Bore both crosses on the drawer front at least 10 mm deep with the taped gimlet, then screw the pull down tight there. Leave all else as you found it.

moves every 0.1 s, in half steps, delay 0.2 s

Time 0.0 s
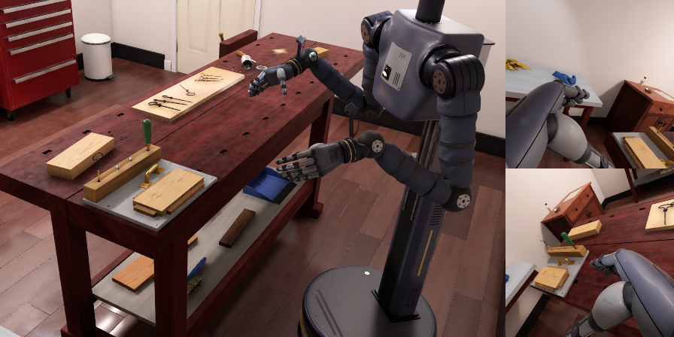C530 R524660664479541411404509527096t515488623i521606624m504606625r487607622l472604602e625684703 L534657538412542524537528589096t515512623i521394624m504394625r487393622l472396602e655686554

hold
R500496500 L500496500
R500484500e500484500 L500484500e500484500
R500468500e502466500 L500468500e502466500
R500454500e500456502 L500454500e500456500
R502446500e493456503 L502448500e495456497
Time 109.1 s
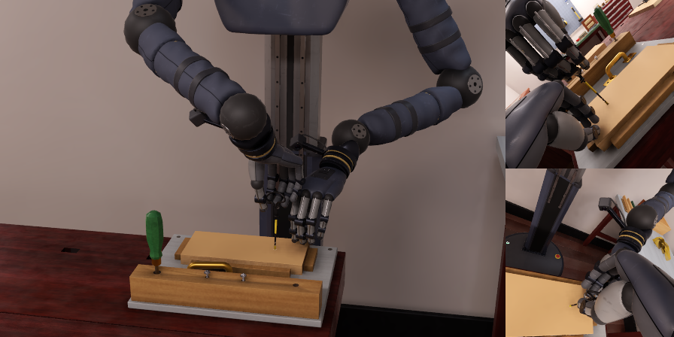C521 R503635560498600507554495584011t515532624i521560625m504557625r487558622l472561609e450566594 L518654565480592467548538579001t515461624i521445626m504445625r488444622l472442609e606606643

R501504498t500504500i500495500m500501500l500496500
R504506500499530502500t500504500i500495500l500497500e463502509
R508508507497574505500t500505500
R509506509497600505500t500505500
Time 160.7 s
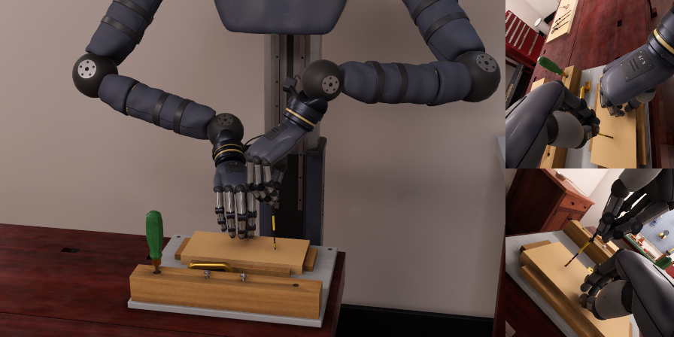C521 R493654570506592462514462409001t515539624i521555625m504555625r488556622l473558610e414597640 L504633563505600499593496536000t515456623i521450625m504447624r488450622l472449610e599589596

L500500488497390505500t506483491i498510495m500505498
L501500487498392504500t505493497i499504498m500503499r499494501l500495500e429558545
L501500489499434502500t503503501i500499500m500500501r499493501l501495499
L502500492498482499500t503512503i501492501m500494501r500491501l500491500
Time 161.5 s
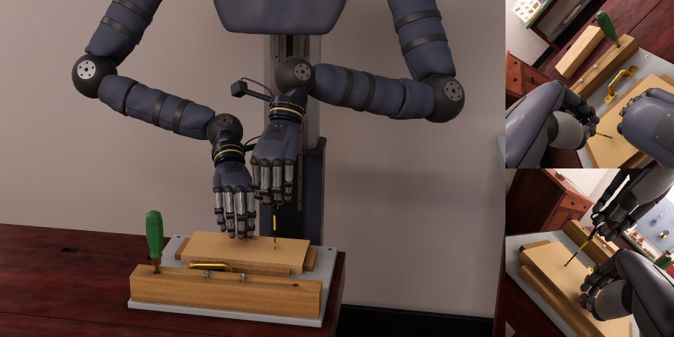C521 R493654570506592462514462409001t516539624i521555625m504555625r488556622l473558610e414597640 L503633561500600500538500593002t513459623i521444625m504441625r488444621l472440609e588602607

L501458503500544500500r500494500l501493499
Rt500485503 L504456502502548501500t500496501i500505500m500505500r500503500l501502499
L507472504503570499500t501490499i500504499m500502499r500505500
L509490505503596499500t502477495i499510498m500505499l500504500
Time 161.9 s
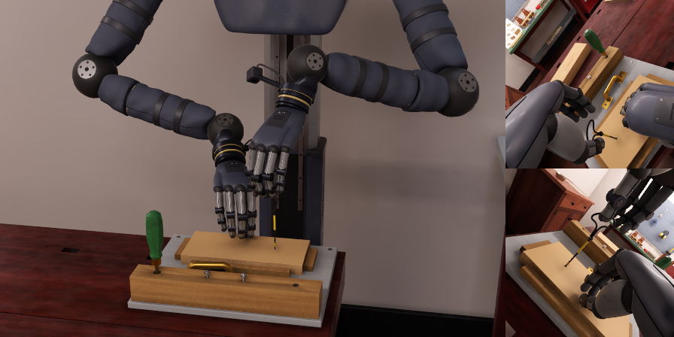C521 R493654570506592462514461409001t515539624i521555625m504555625r488556622l473558610e414597640 L503626561500600499560500580040t515480624i521425626m504425625r488425621l472424610e594597603

L511500501502604501500t500496499i500503499m500502499
L511502497501602503500t501487496i500509498m500505499e519438453
L511502497502600501500t499511503i500498501m500501501
L510502494502600501500
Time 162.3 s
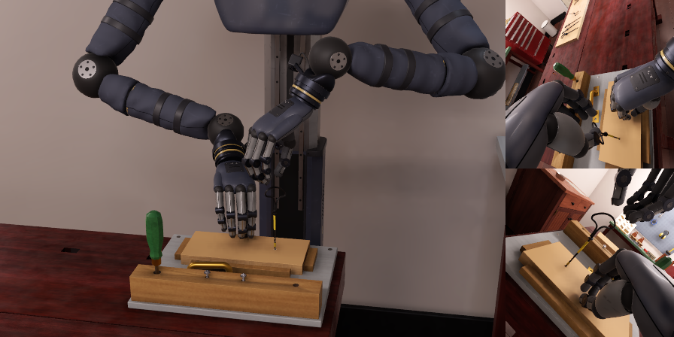C521 R493654570506592462514461409001t515539624i521555625m504555625r488556622l473558610e414597640 L505622563501600500596499529018t516464622i521433624m504430625r488430621l473428609e602585594

L508502493502604501500
L508502493502608501500
L506500494502582501500
L502500496502538501500
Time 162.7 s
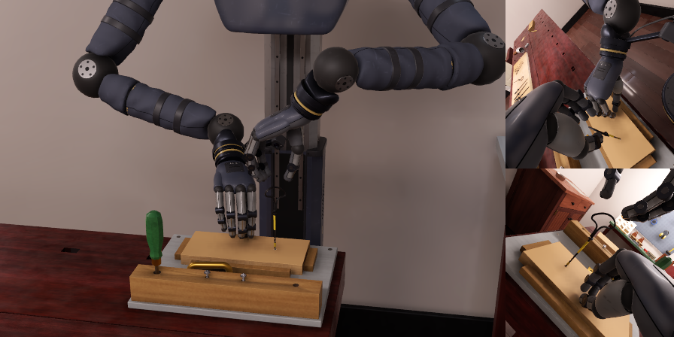C521 R493654570506592462514462409001t515539624i521555625m504555625r488556622l473558610e414597640 L508622562500600499590499456027t515474624i521432625m504431625r488430621l473428609e597577585

hold
hold
hold
hold
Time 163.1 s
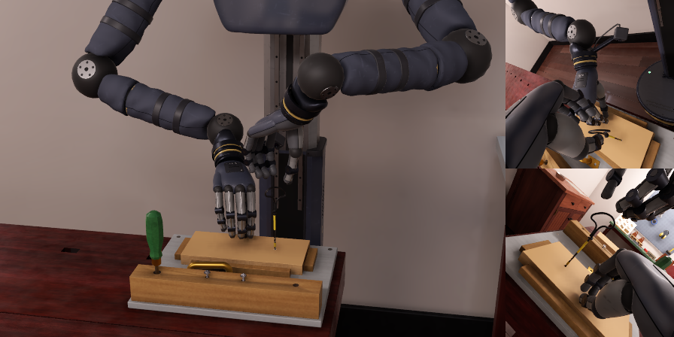C521 R493654570506592462514462409001t515539624i521555625m504555625r488556622l473558610e414597640 L508622562499600500567501426029t515475625i521432625m504431625r488430621l473428609e590575580

L497502496
L500502496
hold
hold
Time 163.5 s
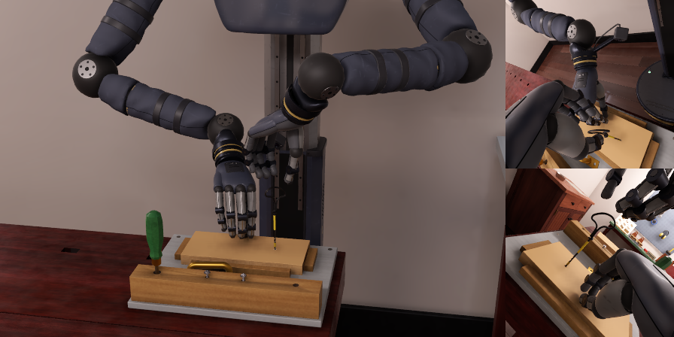C521 R493654570506592462514462409001t515539624i521555625m504555625r488556622l473558610e414597640 L508622562500600500568500426029t515475625i521432625m504431625r488430621l473428609e590575580

L499502497
Rt499485502
L497506496498498499500
L492526493496488498500
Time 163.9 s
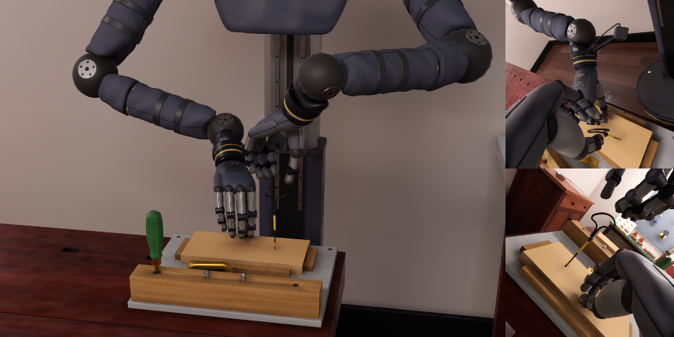C521 R493654570506592462514462409001t515539624i521555625m504555625r488556622l473558610e414597640 L508622562500600500568500426029t515475625i521432625m504431625r488430621l473428609e590575580

Rt499485503 L488544493496480498500t500494500i500504500m500505500r500505500l500505500
L491548495498484499500r500510500
L496540495t500494500i500504500m500506500r500505500l500505500
L500528496t500495500i500504500m500506500r500505500l500505500
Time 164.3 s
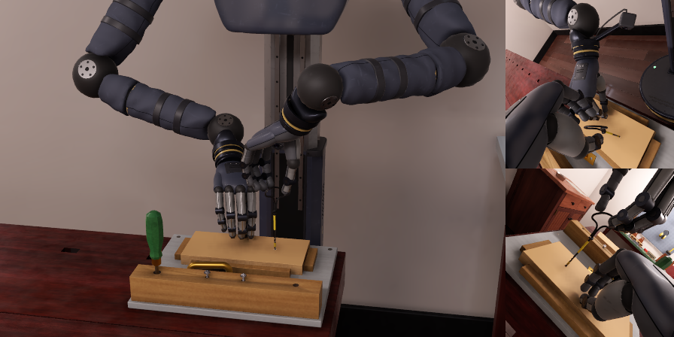C521 R493654570506592462514462409001t515539623i521555625m504555625r488556622l473558610e414597640 L507628561501600498574498433024t515472625i521434625m504433626r488433621l473431609e589577581

L500516496t500495500i500504500m500506500r500505500l500505500
Lt500495500i500504500m500506500l500505500
L498502499500498500500t500495500i500504500m500506500r500505500l500505500
L500500500500496500500t500495500i500504500m500506500r500505500l500505500
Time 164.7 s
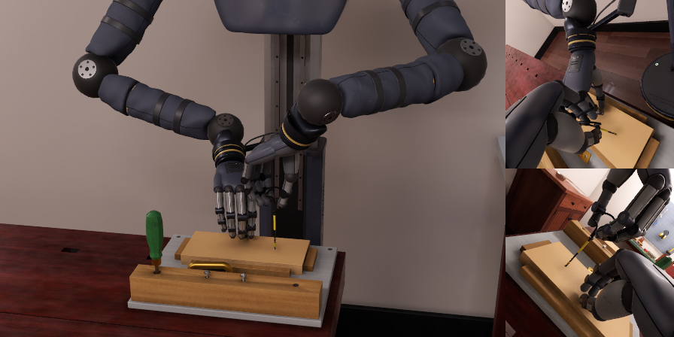C521 R493654570506592462514462409001t515539623i521555625m504555625r488556622l473558610e414597640 L507634560501600498575498434011t515466625i521439625m504441626r487441622l472437609e589580583

Lt500495500i500505500m500506500r500505500l500505500
Rt500486504 L501502498500496500500t500500499i500505500r500505500l500505500
L499502497500496500500t500501499i500505500l500505500
L498506499500496500500i500505500
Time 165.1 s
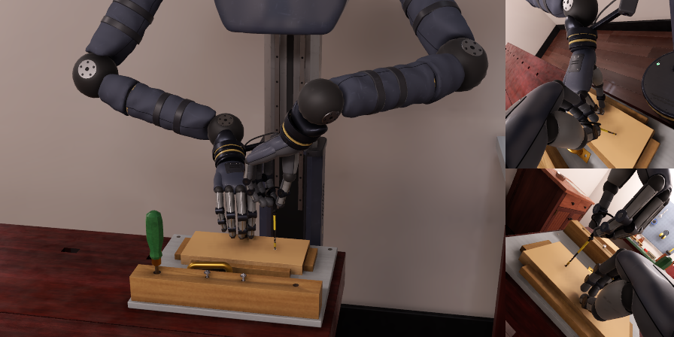C521 R493654570506592462514462409001t515539623i521555625m504555625r488556622l473558610e414597640 L507634560501600498576498436001t515462625i521444625m504448626r487447622l472443609e589580583

L499508497500486500500t501489497i500503498m500503498r500502500l500504500
L504510497502448501500t503476492i500508496m500506497r500503500l500504500
L506510497504412502500t504466484i499513492m501509495
L504506502503400504500t505465481i499517491m501509495
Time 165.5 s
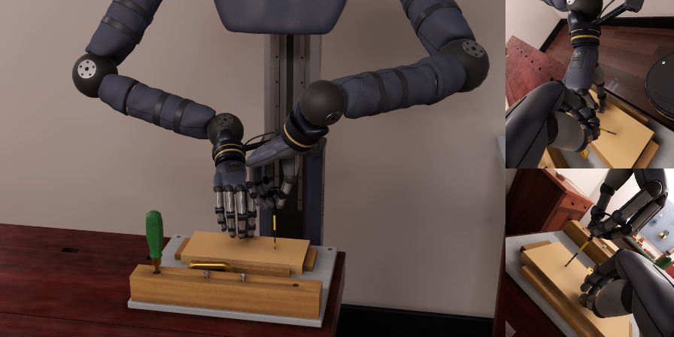C521 R493654570506592462514462409001t515540624i521555625m504555625r488556622l473558610e414597640 L507635560501600498583498444000t515460624i521448625m504451625r487450622l472448609e590581584

L496500503501400503500t506467479i498517491m501510494e546528553
L492500502499402502500t507467479m500510495
L490500501499404502500
Rt500484502 L489500499499400502500t507468479r500501500
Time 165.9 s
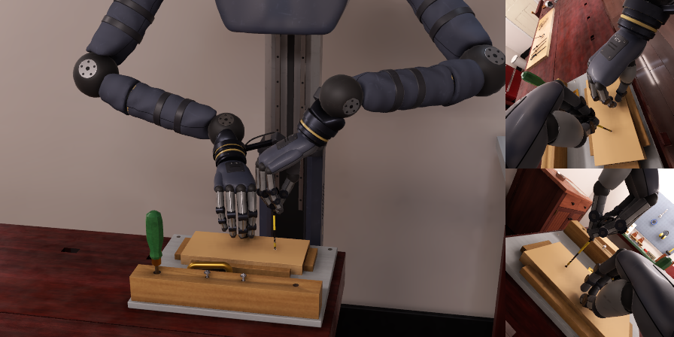C521 R494654570506592462514462409001t514540624i521555625m504555625r488556622l473558610e414597640 L508636561501600500599499513000t514451621i521449624m504452624r487452622l472451609e602585594

L488500498499394502500m500511494
L488500498500390500500
L488500493500388500500m500510494
L490498490498388499500t507468479i497520490m502511495
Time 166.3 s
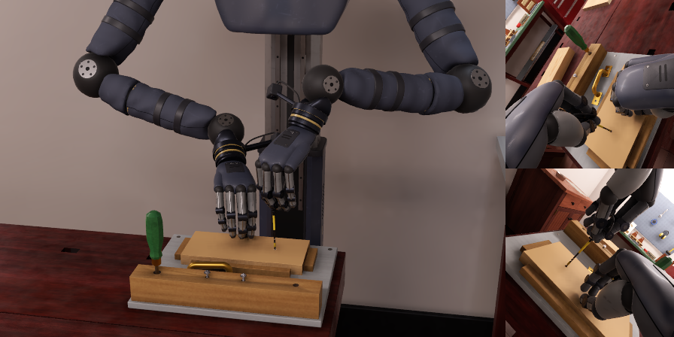C521 R494654570506592462514462409001t514539624i521555625m504555625r488556622l473558610e414597640 L506636562500600500563500578000t514451621i523449624m504452624r487453622l472451609e599597606

L492498489499388497500
L495498493499414497500t503482491i498511495m500506497
Lt499500500i501501499m499501499
L500496496499498497500t499501500i501500499m499499499r500498500l500498500
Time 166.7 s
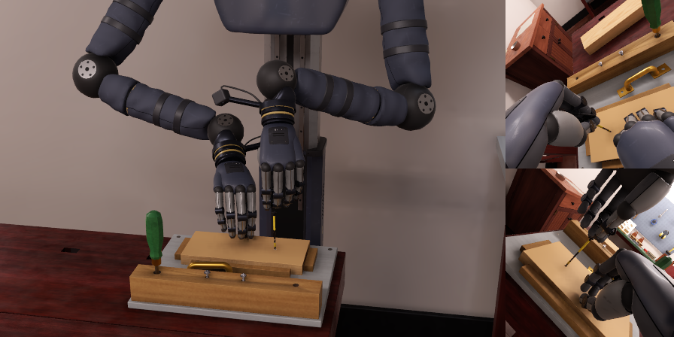C521 R493654570506592462514461409001t515539623i521555625m504555625r488556622l473558610e414597640 L504636561499600500488499599000t514451621i521448625m505451625r487453622l472451609e576609617

L501490498500512500500t500503499i500498499m499497499r500497500l500497500
L503480499500520500500t500504499i500498499m499496499r500495500l500495500
L503464499500534500500t499510501i500493500m499490500r501493499l500489500
L502452501500544500500t500521502i500484500m499480500r500482501l499482500
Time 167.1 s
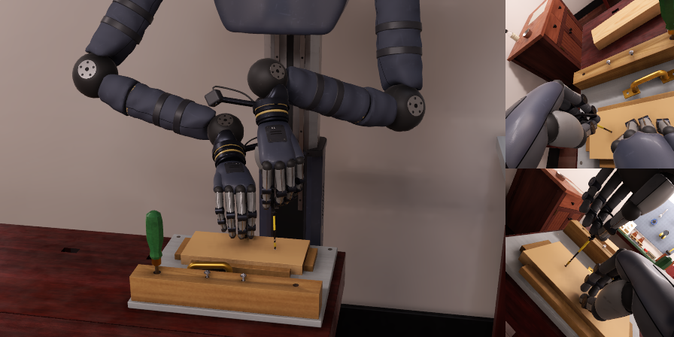C521 R493654570506592462514462409001t515539623i521555625m504555625r488556622l473558610e414597640 L504634561500600500485500599000t515453621i523445625m503449624r487451622l472449609e571610618

Rt500486503 L502448501500548500500t501526503i498476500m501476499r500480501l500480500e543480467
L504462500501564498500t501511502i498491501m502491500r500489500l500492500e560472465
Rt500486504 L506486501501590498500t500503501i498501501m502501501r500496499l501497500e588460464
Rt500487503 L509500500502610501500i499507500
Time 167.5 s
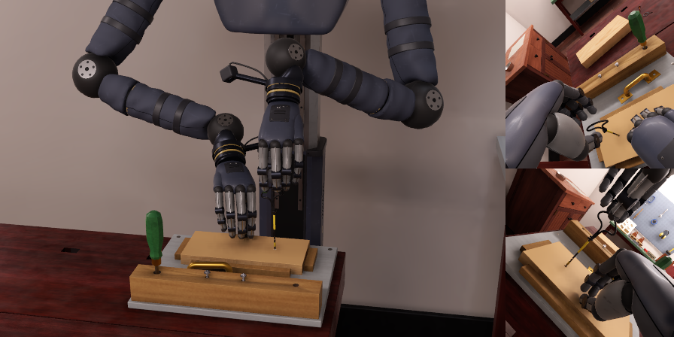C521 R493654570506592462514462409002t515538624i521555625m504555625r488556622l473558610e414597640 L505624561500600500518500598035t515476624i522425625m503426625r488432622l472429609e579607613

Rt500487503 L511502497502618501500
Rt500487503 L510502494502616501500i500502500
L508502493502612501500
Rt501487503 L508502490504608502500e504450447
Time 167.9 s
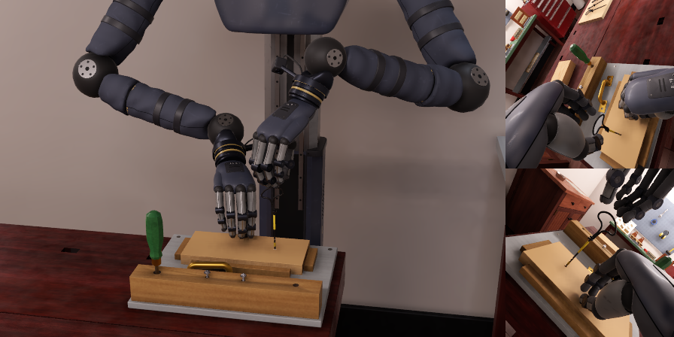C521 R493654570506592462514462409001t515539624i521555625m504555625r488556622l473558610e414597640 L507623562501600499584499554029t515475624i521431625m504430625r488431621l472429609e597596603

L505502487504608502500e474464447
L502502488502610501500e450472445
L501502489502614501500
L500502488502616501500
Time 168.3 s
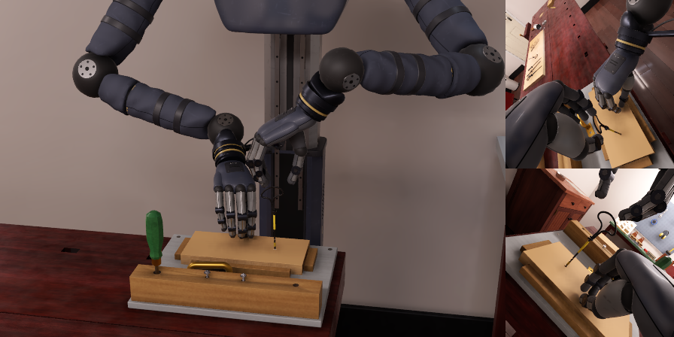C521 R493654570506592462514462409001t515539624i521555625m504555625r488556622l473558610e414597640 L508623560501600499597499476029t515475624i521431626m504431625r488431621l472429609e600585592

L497502489503618499500
L494502490501620498500
L493502492500620500500e401434448
L493502492501608498500e418414450
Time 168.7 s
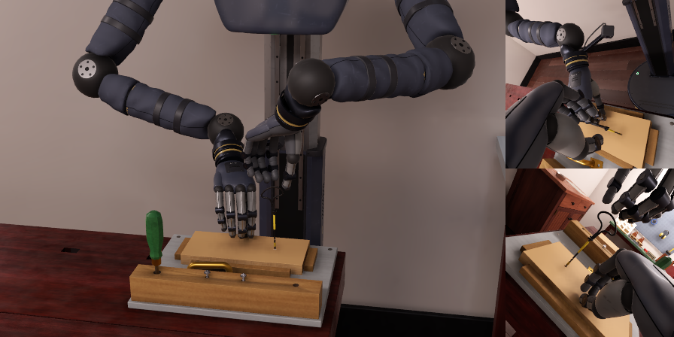C521 R493654570506592462514462409001t515539624i521555625m504555625r488556622l473558610e414597640 L508623559500600500545500411029t515475624i521431626m504431625r488431621l472429609e582578580

L499500490499564497500e450440470
Le482480490
Rt500486503 L504502497500504500500
hold
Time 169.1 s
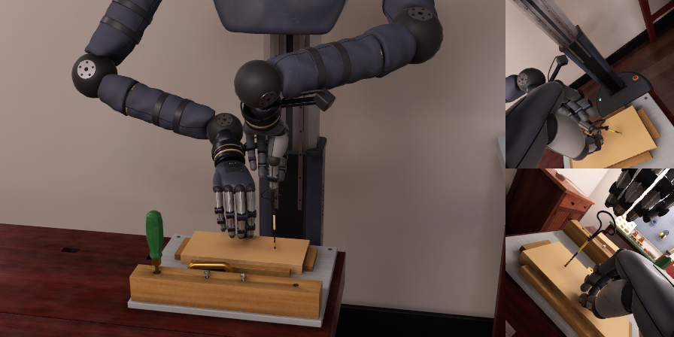C521 R493654570506592462514462409001t516539624i521555625m504555625r488556622l473558610e414597640 L507623557500600500484500401029t515475624i521431626m504431625r488431621l472429609e566564571

Rt500486503
L499506497
L503516506498498495500
L508528511497496494500t500495500i500506500m500505500r500504500l500505500
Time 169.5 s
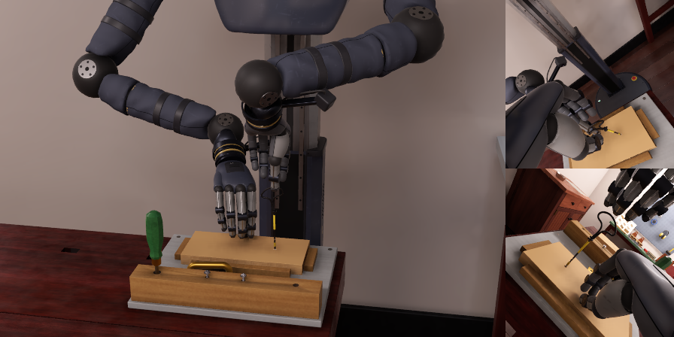C521 R493654570506592462514462409001t515539624i521555625m504555625r488556622l473558610e414597640 L507623558500600500483500401029t515475624i521431626m504431625r488431621l472429609e566564571

L506536506497496496500
L503536499i500506500m500505500r500504500l500505500
L501528498t500496500i500506500m500505500r500504500l500506500
L499516497t500496500i500506500m500505500r500504500l500506500
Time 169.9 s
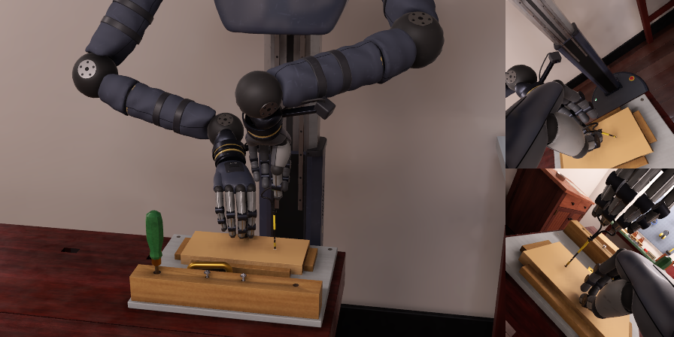C521 R493654570506592462514462409001t515539624i521555625m504555625r488556622l473558610e414597640 L508629559503600498486499401020t515471624i521436626m504435625r488434621l472433610e566566572

L499508497t500496500i500506500m500505500r500504500l500506500
Rt500486502 L499504497500498500500t500496500i500507500m500506500r500504500l500506500
L501502498500496500500t500496500i500507500m500506500r500504500l500506500
Lt500496500m500506500r500504500l500506500
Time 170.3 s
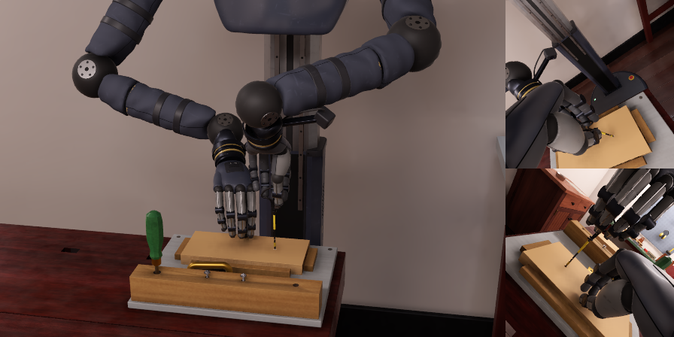C521 R493654570506592462514462409001t515539624i521555625m504555625r488556622l473558610e414597640 L508632559503600498486499401009t515467624i521443626m504441626r488439621l472440610e565568572

L499500497500496500500t500495500m500506499r500504500
Rt500486503 L499502497t500495500m500500499r500504500
L500504496500496500500t500495500r500504500
L502504496500486500500t500496498i500505498m500503498r500508500l501504500
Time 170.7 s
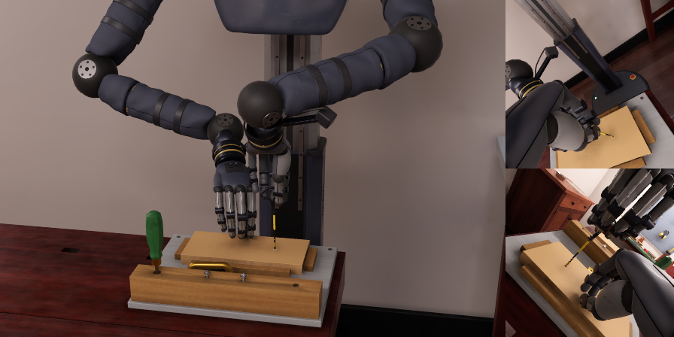C521 R493654570506592462514462409001t515539624i521555625m504555625r488556622l473558610e414597640 L508632559503600498489498401000t515461624i521448626m504446626r488444621l472447610e566568573

L504506500502448505500t502480491i498514494m500509497r500503499
L505508503502410508500t505467481i497522489m501513495r501506497e590524520
L504504505502390505500t507462476i498524487m501513494r501506497e605524528
L499500506501388503500r501503499
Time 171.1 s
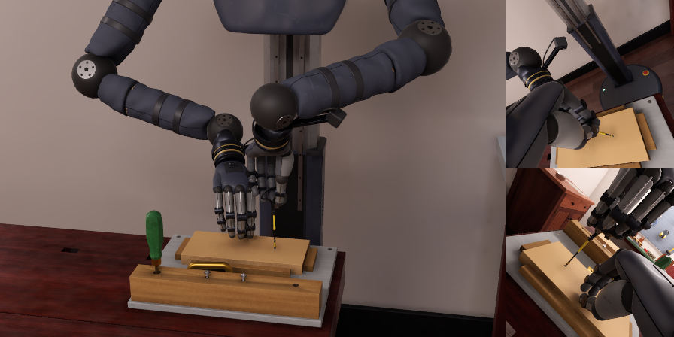C521 R493654570506592462514462409001t516539624i521555625m504555625r488556622l473558610e414597640 L508633560501600499515499401000t514457623i520451625m504447625r487449621l473450610e571570574

L493498505499388502500t508468479i497524487
L489500503500388500500r500501500
L487500502499390502500
L487498502499392502500i497520489e552540559
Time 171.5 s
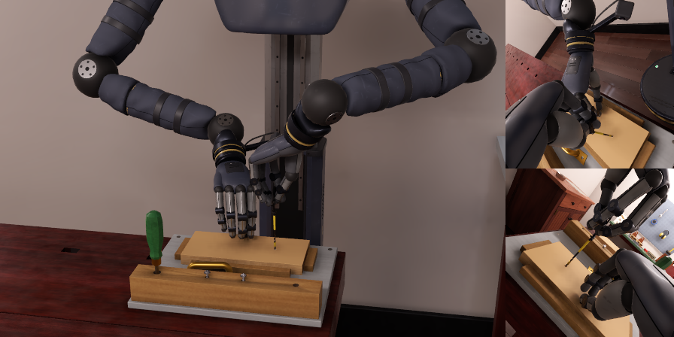C521 R493654570506592462514462409001t515539624i521555625m504555625r488556622l473558610e414597641 L508634562501600499582499443000t512451620i521454624m503448625r488451620l473451610e592575581

L488498500501394503500r500502499e524574577
L490500497499396502500t509469480m502513493e501578576
L490500492498394499500e481570567
L489500491498390499500r501503499
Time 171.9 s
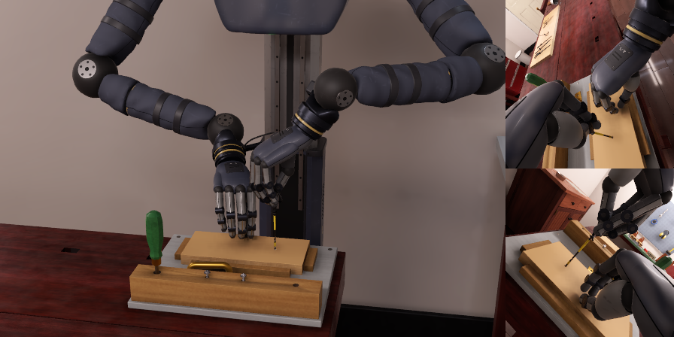C521 R493654570506592462514462409001t515539624i521555625m504555625r488556622l473558610e414597641 L505633563500600501598499519000t512451620i521455624m504448625r488452620l473451610e602584593

L490500490497388501500
L491500488497390501500t508470481
L493500492500426500500t506479488i498512493m496510494r500497500l498496500
Rt500487503 L497500496500474500500t503504500i500491501m495493499r499486502l497487501
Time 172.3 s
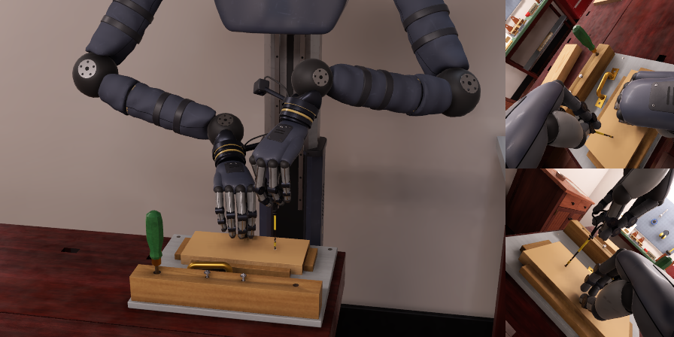C521 R493654570506592462514462409001t515539624i521555625m504555625r488556622l473558610e414597640 L504633561500600500555500584000t513451620i521455624m509446627r488453620l473451610e594599606

L501496498498504499500t502527504i500474502m498482500r498476502l499474500
Rt500488503 L503490499498514499500t503532505i501472503m499482500r500482501l501477499
L502478501500526500500t503526504i500483501m500486500
L501470503501538498500i500491499r501492499l501494499
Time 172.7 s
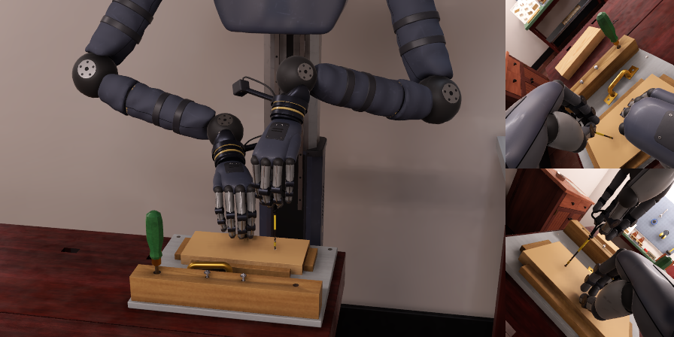C521 R493654570506592462514462409001t515539624i521555625m504555625r488556622l473558610e414597640 L503632560500600499539501592011t513463623i521440625m505435626r487435622l470432610e587604610

Rt500489503 L502460501500544500500
L504456502502548501500t500495500i500502500m500505500r500501500l500505500
L506468501503570499500
L510488503501596498500
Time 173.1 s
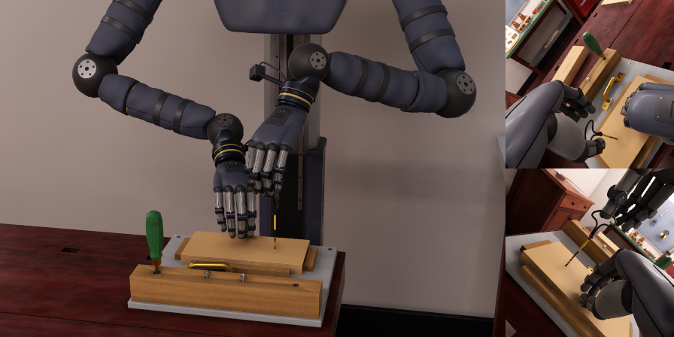C521 R493654570506592462514462409000t515540624i521555625m504555625r488556622l473558610e414597641 L503625561500600499563500578040t515481625i521426625m504426626r488425621l472423609e592599606

Rt500488503 L513500501502606501500
L513502498502608501500
L512500495502608501500
Rt501487503 L510502494502608501500
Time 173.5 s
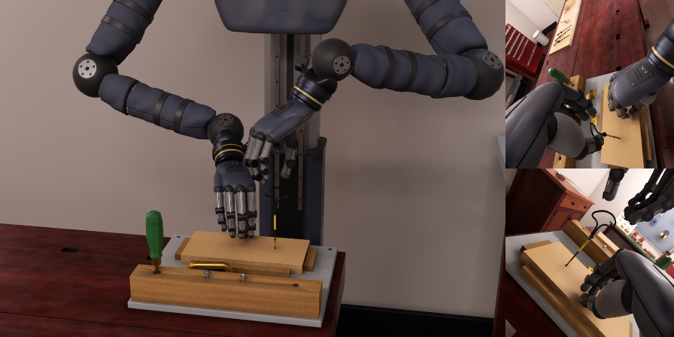C521 R493654570506592462514462409000t515540624i521555625m504555625r488556622l473558610e414597641 L506622563501600499598499519030t515475625i521431626m504431626r488430622l472428609e601588596

L507502495504592502500
L503500495502550501500
L500500496500516500500
Rt500487503
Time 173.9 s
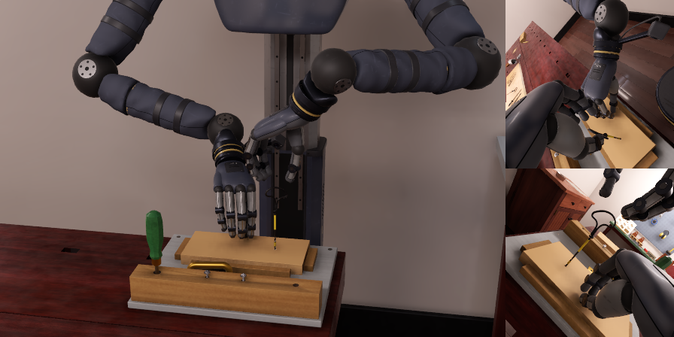C521 R493654570506592462514462409000t515540624i521555625m504555625r488556622l473558610e414597641 L508622562500600500587500451029t515475625i521431626m504431626r488430622l472428609e596580586

hold
Rt500486503
L499504497502502501500
L498520487504526502500
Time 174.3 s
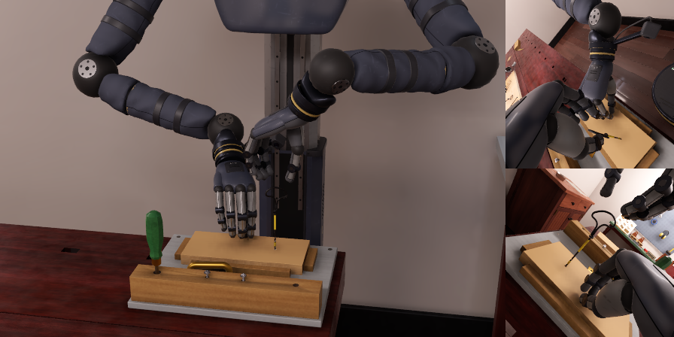C521 R493654570506592462514462409000t515540624i521555625m504555625r488556622l473558610e414597641 L508622562500600499586500449029t515475625i521431626m504431626r488430622l472428609e594579585

L496540477504554502500t500497500i500503500m500503500r500502500l500503500
L495546481504548502500t500495500i500505500m500506500r500505500l500505500
Rt500485502 L496542491t500495500i500506500l500505500
L501532498t500495500i500506500m499506500r500505500l501505500
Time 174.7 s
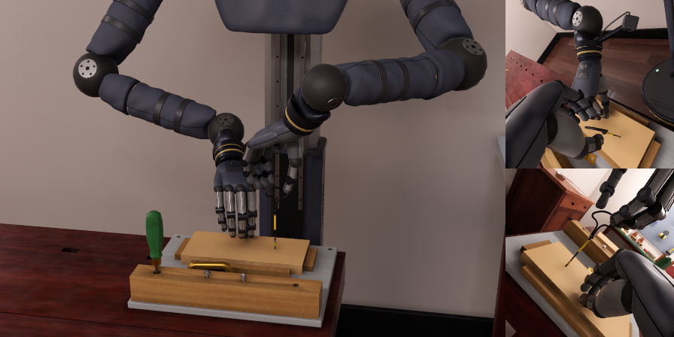C521 R493654570506592462514462409001t515540624i521555625m504555625r488556622l473558610e414597640 L507627560499600502571502429027t515474625i521432626m505433626r488431622l472430609e588580583

L503520499t500495500i500506500m499506500r500505500l501505500
L502510496t500495500i500506500m500506500r500505500l500505500
L499504497500498500500t500495500i500506500m500506500r500505500l500505500
Lt500495500i500506500m500506500r500505500l500505500
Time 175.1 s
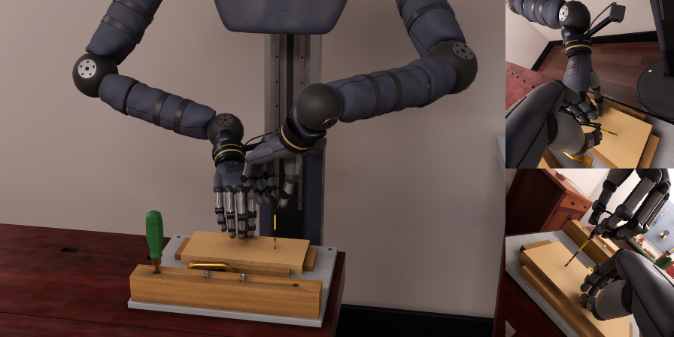C521 R493654570506592462514462409001t515539624i521555625m504555625r488556622l473558610e414597641 L507633559499600502568502427013t515468625i521440626m504440626r488438622l473436609e585581583

L499500497501496498500t500495500i500506500m500506500r500505500l500505500
L501500498t500495499i500505499m500505499r500505500l500505500
L501502498500496500500t500497499i499503499m500502499r500506500l500506500e508496498
L501504498500496500500t501485495i499508497m500504498r500508500l500508500
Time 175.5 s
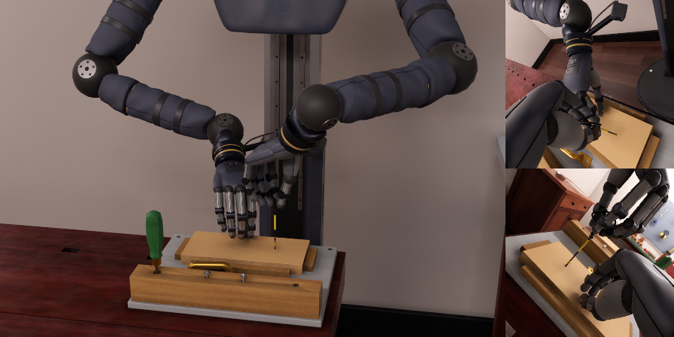C521 R493654570506592462514462409001t515539624i521555625m504555625r488556622l473558610e414597640 L507633559499600502569502428000t515462625i522447626m504448626r488444622l472443609e585581583

L498508499500492500500t504470486i498515493m501507496
Rt500486503 L499510502498458499500t506460476i498522488m501511494
L502510505495416497500t505469482i499518490m501510494
Rt500487503 L502504508496396498500t504475486i501517491r500501499
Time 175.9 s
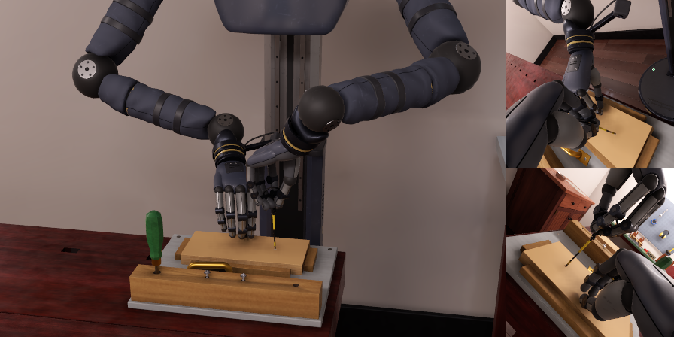C521 R493654570506592462514462409001t515539624i521555625m504555625r488556622l473558610e414597640 L507634559500600502574502433000t515455623i519451624m504450625r488452622l472451609e586581583

L501502507499396502500t507474485i499517491m503511494r500503499e560530561
Rt500488503 L497502505499398502500t508471482i498519490m503512494
L494502503500400500500e517542560
L492502502500398500500i498520489
